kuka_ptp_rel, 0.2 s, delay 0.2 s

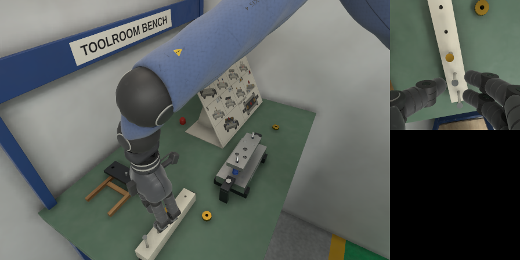R joints 120 10 -118 103 -62 24 8, 707 82 124, -1 0 -100, -99 11 1, 24, tips 0 -24 176, 15 23 178, -15 22 178. Torso joints 634. Base. Camera 419 265 655, 50 -59 -63, -77 -64 -1

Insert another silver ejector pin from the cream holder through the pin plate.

PTP_REL {A1 -0.76, A2 -0.10, A3 -0.23, A4 0.03, A5 0.24, A6 -0.83, A7 0.09}
GRIP(23.8)
